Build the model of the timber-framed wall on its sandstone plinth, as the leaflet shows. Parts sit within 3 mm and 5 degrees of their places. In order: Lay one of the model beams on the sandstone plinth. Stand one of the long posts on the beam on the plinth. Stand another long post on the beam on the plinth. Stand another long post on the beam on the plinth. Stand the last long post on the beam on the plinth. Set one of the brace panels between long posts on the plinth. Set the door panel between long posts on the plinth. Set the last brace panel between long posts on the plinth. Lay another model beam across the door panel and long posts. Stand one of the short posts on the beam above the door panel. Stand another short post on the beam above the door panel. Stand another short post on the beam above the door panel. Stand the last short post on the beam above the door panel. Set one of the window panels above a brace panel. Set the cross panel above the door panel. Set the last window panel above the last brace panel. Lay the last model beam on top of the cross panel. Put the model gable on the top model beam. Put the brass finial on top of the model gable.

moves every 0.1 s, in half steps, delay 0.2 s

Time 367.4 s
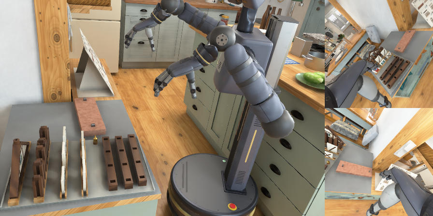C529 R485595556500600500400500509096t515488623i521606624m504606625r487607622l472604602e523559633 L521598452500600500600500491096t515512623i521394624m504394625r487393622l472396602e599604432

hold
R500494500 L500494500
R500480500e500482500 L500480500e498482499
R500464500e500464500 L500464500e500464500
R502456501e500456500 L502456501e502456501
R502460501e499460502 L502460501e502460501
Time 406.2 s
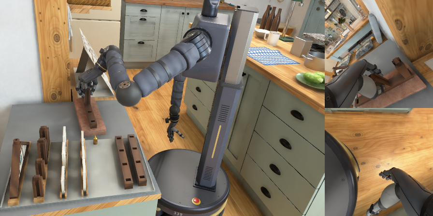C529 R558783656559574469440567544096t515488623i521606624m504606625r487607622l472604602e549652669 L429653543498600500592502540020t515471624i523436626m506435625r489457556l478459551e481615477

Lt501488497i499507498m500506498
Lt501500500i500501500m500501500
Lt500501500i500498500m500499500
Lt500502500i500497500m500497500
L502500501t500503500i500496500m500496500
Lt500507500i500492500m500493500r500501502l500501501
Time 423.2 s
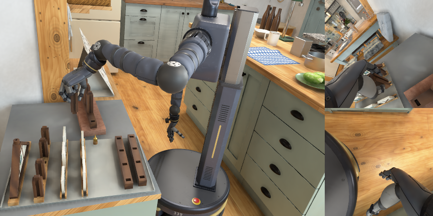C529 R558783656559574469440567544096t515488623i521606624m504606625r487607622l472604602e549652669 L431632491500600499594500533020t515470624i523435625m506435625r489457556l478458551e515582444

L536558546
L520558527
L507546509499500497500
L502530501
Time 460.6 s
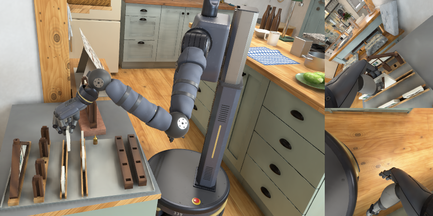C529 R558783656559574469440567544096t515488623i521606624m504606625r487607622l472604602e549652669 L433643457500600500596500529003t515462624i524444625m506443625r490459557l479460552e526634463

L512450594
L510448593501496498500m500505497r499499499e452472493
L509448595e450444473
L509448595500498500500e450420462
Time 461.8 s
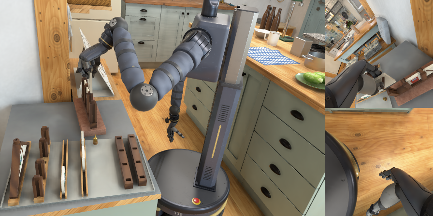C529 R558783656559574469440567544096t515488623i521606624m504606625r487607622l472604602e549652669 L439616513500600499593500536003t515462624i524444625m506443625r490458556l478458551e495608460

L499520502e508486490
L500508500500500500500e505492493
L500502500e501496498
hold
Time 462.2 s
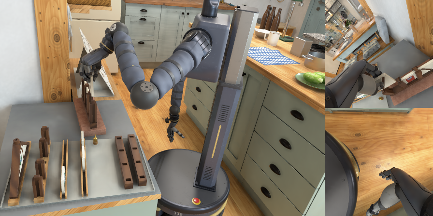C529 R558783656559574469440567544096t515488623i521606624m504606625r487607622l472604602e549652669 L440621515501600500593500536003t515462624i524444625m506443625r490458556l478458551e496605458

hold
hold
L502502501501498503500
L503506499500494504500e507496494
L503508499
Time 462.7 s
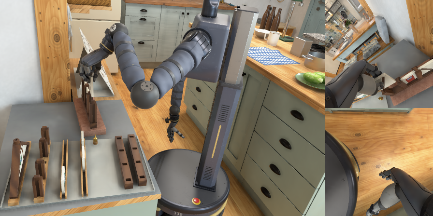C529 R558783656559574469440567544096t515488623i521606624m504606625r487607622l472604602e549652669 L440622515501600500593500536003t515462624i524444625m506443625r490458556l478458551e496605458

L502508501499498502500e506488489
L502512501e505488491
L500510500e504494495
L500510500
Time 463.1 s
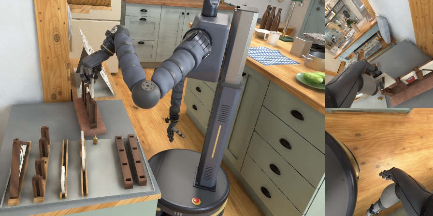C529 R558783656559574469440567544096t515488623i521606624m504606625r487607622l472604602e549652669 L440623515498600500592502539003t515462624i524444625m506443625r490458556l478458551e497604457

L500510500
L500510500
L500510500
L500510500
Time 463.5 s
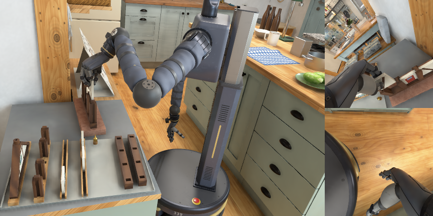C529 R558783656559574469440567544096t515488623i521606624m504606625r487607622l472604602e549652669 L440626515498600500592502539003t515462624i524444625m506443625r490458556l478458551e498603456

L500510500
L502508501
hold
hold
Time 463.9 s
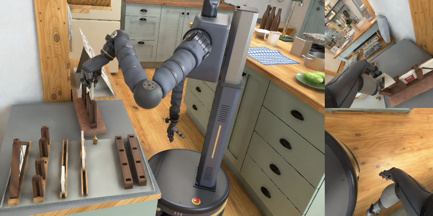C529 R558783656559574469440567544096t515488623i521606624m504606625r487607622l472604602e549652669 L440628515498600500592502539003t515462624i524444625m506443625r490458556l478458551e499604455

hold
L500514500
L500532500
L500542500
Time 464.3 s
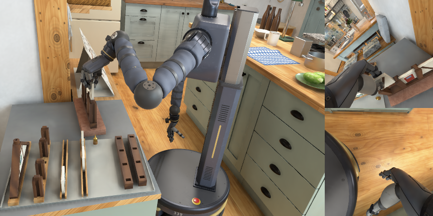C529 R558783656559574469440567544096t515488623i521606624m504606625r487607622l472604602e549652669 L440629515498600500592502539003t515462624i524444625m506443625r490458556l478458551e499604455

L500546500t502490497i498507498m500505498r500499500
L500548500
L500548500
L500546500
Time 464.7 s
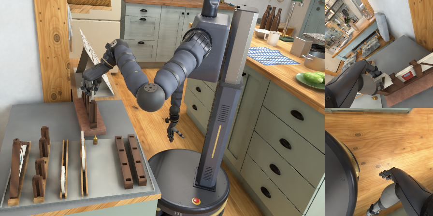C529 R558783656559574469440567544096t515488623i521606624m504606625r487607622l472604602e549652669 L440638515498600500592502539004t515463624i524444625m506444625r490458556l478458551e501605455

L500544500
L500534500
L500524500
hold
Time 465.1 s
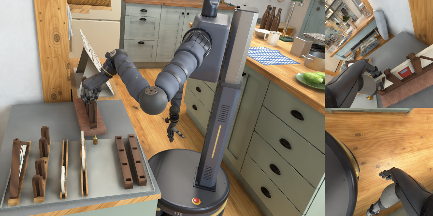C529 R558783656559574469440567544096t515488623i521606624m504606625r487607622l472604602e549652669 L440648515498600500592502539004t515463624i523445626m506444625r490457556l478458551e503608454

L500504500
hold
hold
L502500501t501492498i499505498m500503499
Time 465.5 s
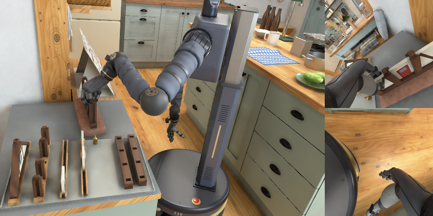C529 R558783656559574469440567544096t515488623i521606624m504606625r487607622l472604602e549652669 L440650515498600500592502539003t515463624i523445626m506444625r490457556l478458551e504609454

Lt500497499i500502499m500501499
L500500500t500501500i500499500m500499500
Lt500502500i500498500m500498500
Lt500503500i500497500m500497500
Lt500504500i500496500m500496500
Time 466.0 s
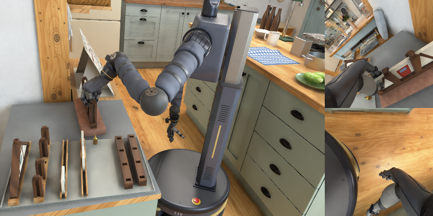C529 R558783656559574469440567544096t515488623i521606624m504606625r487607622l472604602e549652669 L440650515498600500592502539005t515464624i524444626m506443625r490457556l478458551e504609454

Lt500506500i500492500m500494500r500501502l500501501
Lr500502506l501502505
Li500496500m500497500r500500505l500501504
L500496500r500500503l500501502
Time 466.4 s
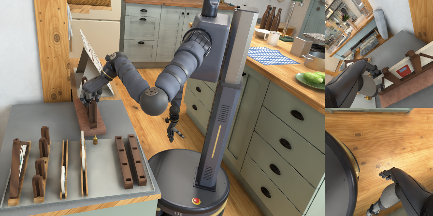C529 R558783656559574469440567544096t515488623i521606624m504606625r487607622l472604602e549652669 L440650515498600500592502539015t515468625i523439626m507438625r490458557l478459552e504609454

L500480500r500500502l500500502
L501460498r500500502
L504434495r500500502
L509416486r500500502l501500502
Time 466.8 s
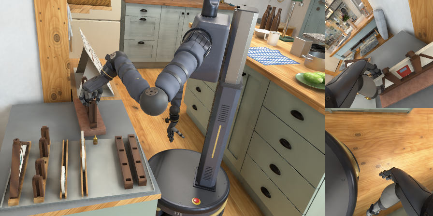C529 R558783656559574469440567544096t515488623i521606624m504606625r487607622l472604602e549652669 L440648515498600500592502539021t515471624i524435626m507435625r490459562l478460556e504608454

L522424470
L535450451501502498500t500504500i500496500m500496501
L543484437501504498500t500507500i500493500m500493501r500501501l500500501
L547512430500506500500m500494500e601320452
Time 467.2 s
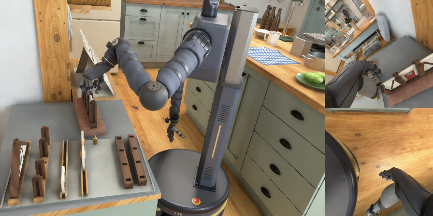C529 R558783656559574469440567544096t515488623i521606624m504606625r487607622l472604602e549652669 L442633512498600500592502539021t515471624i524435626m507435625r490459565l479460558e504601452

L549530425500506500500i500497500r500501501e601316480
L549538416500504500500e592342505
L552544413501504498500
L557544415501506498500
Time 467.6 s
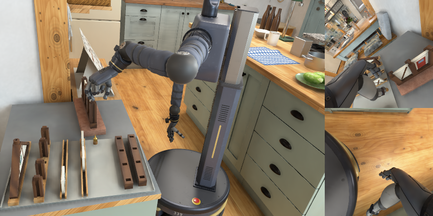C529 R558783656559574469440567544096t515488623i521606624m504606625r487607622l472604602e549652669 L452634497498600500593502535034t515478624i524428626m507429625r490460566l478460559e524568443

L564544419500506500500
L567544424500506500500
L567546424501506498500
L563546421501506498500
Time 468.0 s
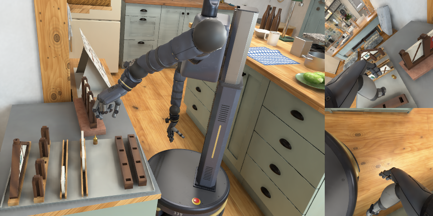C529 R558783656559574469440567544096t515488623i521606624m504606625r487607622l472604602e549652669 L464643479499600500595501532035t515478624i524428626m507428625r490460566l478460559e539547447

L555554427
L545564442500502500500
L528564464501502498500
L513554483
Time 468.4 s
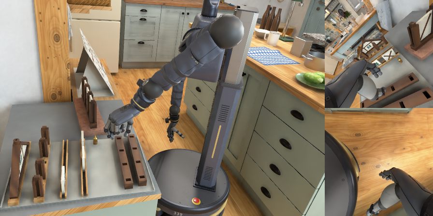C529 R558783656559574469440567544096t515488623i521606624m504606625r487607622l472604602e549652669 L477653463499600500596501528035t515478624i524428626m507428625r490460566l478460559e550545448

L504540495
L500526500
L500512500
hold
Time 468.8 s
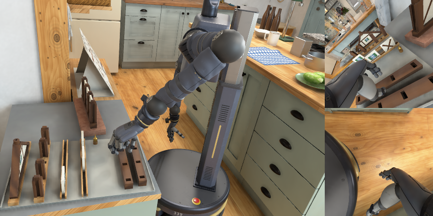C529 R558783656559574469440567544096t515488623i521606624m504606625r487607622l472604602e549652669 L481665458500600501596500527035t515478624i524428626m507428625r490460566l478460559e551554445

hold
hold
hold
L503514499499502502500
L504528495t500495500i500505500m500504500
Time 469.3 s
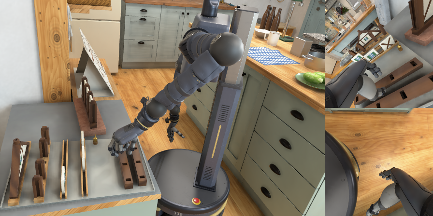C529 R558783656559574469440567544096t515488623i521606624m504606625r487607622l472604602e549652669 L481667458500600501596500527035t515478624i524428626m507428625r490460566l478460559e551556444

L501530496t500494500m500510500
L501524498t500494500i500506500m500505500
L500514500t500495500i500506500m500499500
Lt501495499i500502499m500503499
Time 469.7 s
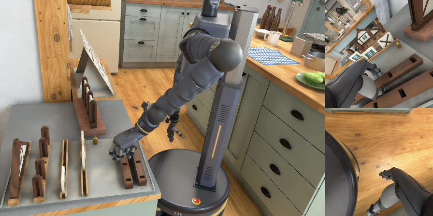C529 R558783656559574469440567544096t515488623i521606624m504606625r487607622l472604602e549652669 L482672458499600500596501527026t515474625i524432626m507434626r490460566l478460559e550560443

Lt502485496i499507498m499509497r500500498l501500498
Lt503475491i498512496m499514495r500500497
Lt503472489i498514495m499514494r500500497l501500497
Lt503472489i498515495m499515494r500500497
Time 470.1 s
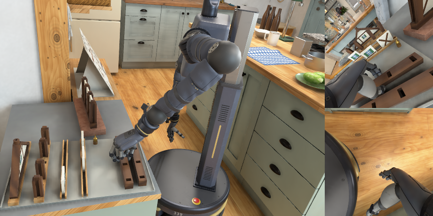C529 R558783656559574469440567544096t515488623i521606624m504606625r487607622l472604602e549652669 L482673458499600500596500527023t515472624i524434625m506434625r490460564l479460558e550561443

L500496500t503472490r500500497l500500498
L499480502r500500497l500500498
L499460502r500500497l500500498
L497434507
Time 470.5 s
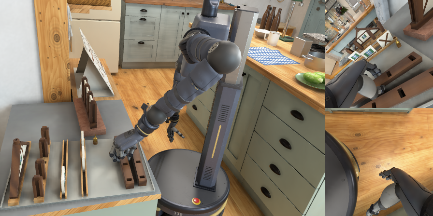C529 R558783656559574469440567544096t515488623i521606624m504606625r487607622l472604602e549652669 L482672458499600500596500527022t515472624i523435625m506435625r490460561l479460555e550561443

L492414516r500499497l500499498
L483402528500498500500
L476400536500496500500
L470402540r500499499l500499498
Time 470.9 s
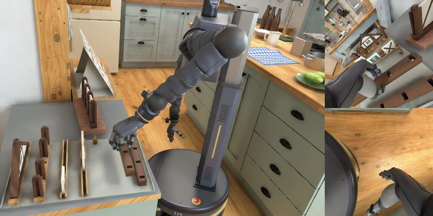C529 R558783656559574469440567544096t515488623i521606624m504606625r487607622l472604602e549652669 L480657460499600500596501527022t515472624i523435625m506435625r490460558l478460553e552550446

L462406544500498500500
L450416549500498500500
L439430556500496500500t502472490r499499499e440436546
L432450568e433462531
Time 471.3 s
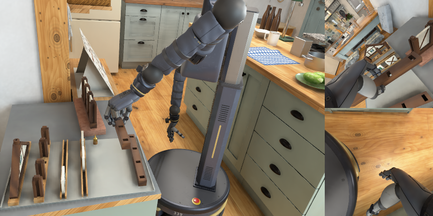C529 R558783656559574469440567544096t515488623i521606624m504606625r487607622l472604602e549652669 L473637469500600500596500529022t515472624i523435625m506435625r490459557l478459551e549532456

L432466579502496501500e438502500
L439480588
L446490593501498503500
L454498600499498502500e404538490
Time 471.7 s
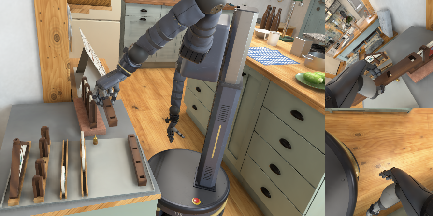C529 R558783656559574469440567544096t515488623i521606624m504606625r487607622l472604602e549652669 L459628484500600500595500532022t514472624i523435625m506435625r490458556l478458551e536524462

L457498604500496500500e396528510
L453496602e391512536
L450496601501498503500e394496561
L444498599501498503500e398500569
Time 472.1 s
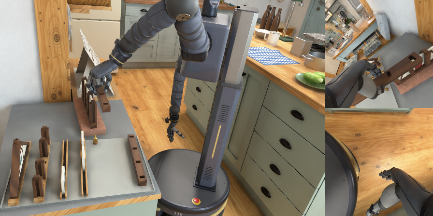C529 R558783656559574469440567544096t515488623i521606624m504606625r487607622l472604602e549652669 L449627507501600499594499535022t514472624i523435625m506435625r490458556l478458551e510531463

L443500596502498501500e406520559
L446502587502498501500e419532547
L454508572e432538539
L469518550e449540524
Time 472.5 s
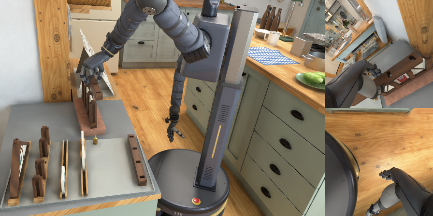C529 R558783656559574469440567544096t515488623i521606624m504606625r487607622l472604602e549652669 L438627525501600499593500536022t514472624i523435625m506435625r490458556l478458551e494532474

L484528526502500501500e465538508
L495526509e478530501
L499516502
L500506500
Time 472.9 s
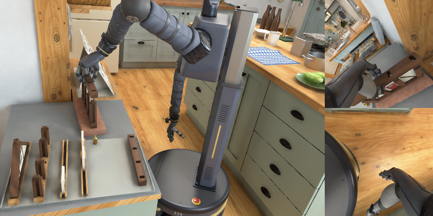C529 R558783656559574469440567544096t515488623i521606624m504606625r487607622l472604602e549652669 L433632534501600499593500537022t514472624i523435625m506435625r490458556l478458551e482540480

hold
hold
hold
hold
L500500500
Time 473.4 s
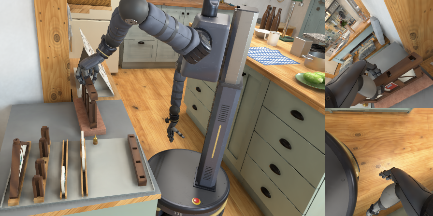C529 R558783656559574469440567544096t515488623i521606624m504606625r487607622l472604602e549652669 L432634534500600500593500537022t514472624i523435625m506435625r490458556l478458551e481542480

L501502498497502501500
L501506498
L501508498
L500508500
L500508500t501472490i498514496r500499500
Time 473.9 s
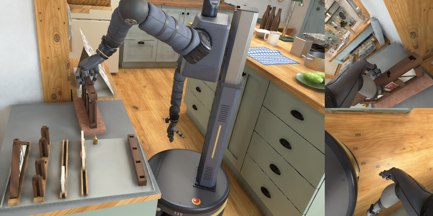C529 R558783656559574469440567544096t515488623i521606624m504606625r487607622l472604602e549652669 L432634534500600499593501536022t514472624i523435625m506435625r490458556l478458551e480542480

L502510501
L503510499
L503510499
L502510501
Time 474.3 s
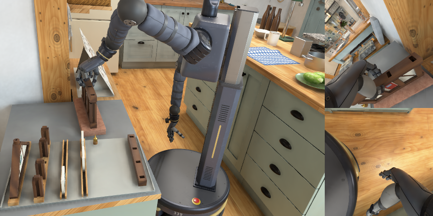C529 R558783656559574469440567544096t515488623i521606624m504606625r487607622l472604602e549652669 L432637534500600499593501536022t514472624i523435625m506435625r490457556l478458551e479543480

L502508501
L500504500
hold
hold
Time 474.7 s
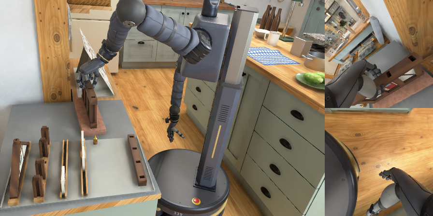C529 R558783656559574469440567544096t515488623i521606624m504606625r487607622l472604602e549652669 L433638534499600499593501536022t514472624i523435625m506435625r490457556l478458551e479544481

Lt501485496i500507498m500507497
Lt500500501i500501500m500501500
L500502500t500501500i500498500m500499500
Lt500502500i499497500m500497500
Lt500502499i500496500m500496500
Lt500505500i500495500m500495500r500501502l500501501
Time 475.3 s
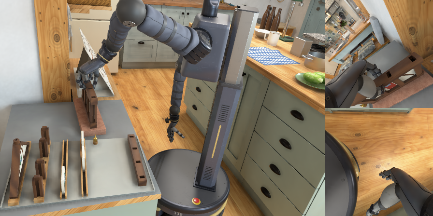C529 R558783656559574469440567544096t515488623i521606624m504606625r487607622l472604602e549652669 L433639534500600499593501536025t513474625i523434626m506434625r490457556l478458551e479544481

Lt501504500i501497500r500502504l501502505
L502490501t501502500r500501503l500501504
L502476501t501500500r500501506l501502504
L501454498m501500500l501501504
